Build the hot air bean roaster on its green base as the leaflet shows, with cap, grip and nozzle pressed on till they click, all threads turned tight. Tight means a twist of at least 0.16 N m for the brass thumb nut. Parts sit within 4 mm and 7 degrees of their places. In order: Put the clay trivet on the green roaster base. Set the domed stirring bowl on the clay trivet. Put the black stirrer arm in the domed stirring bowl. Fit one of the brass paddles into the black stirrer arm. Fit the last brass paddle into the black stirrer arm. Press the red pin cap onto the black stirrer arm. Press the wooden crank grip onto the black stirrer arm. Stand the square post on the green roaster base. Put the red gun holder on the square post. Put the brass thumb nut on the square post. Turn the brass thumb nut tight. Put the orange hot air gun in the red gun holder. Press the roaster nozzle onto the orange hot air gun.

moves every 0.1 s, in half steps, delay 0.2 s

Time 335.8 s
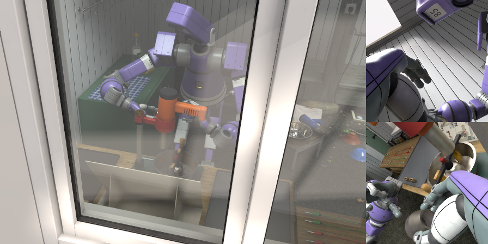C530 R483716638588522541533533412034t515521625i524571626m507571625r490542556e418714712 L509713638411512543505598482060t515491625i524416626m506415625r490460566e589742669

R527492513503496485500 Le492502502
R513496506
hold
R500502500501500498500
hold
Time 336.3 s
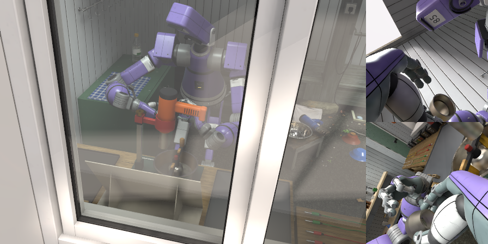C530 R491713642589507545541531414034t515522625i524571626m507571625r490542556e420718713 L507712638411508546500598482060t515491625i524416626m506415625r490460566e586743669

R500500500
hold
L493502503
Rt500511498r500501499 L486504507
L474504514500498500500
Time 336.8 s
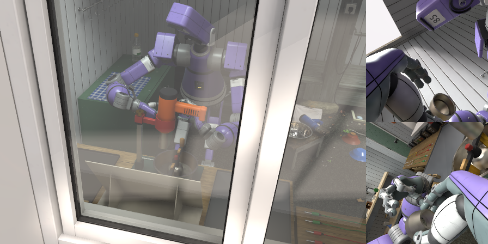C530 R492713642589506545541532414034t515522625i524571626m507571625r490542556e420718713 L506712638411508545500598482060t515491625i524416626m506415625r490460566e586743669

L466504519
L468504520
L473504516
L482502510
L490500505
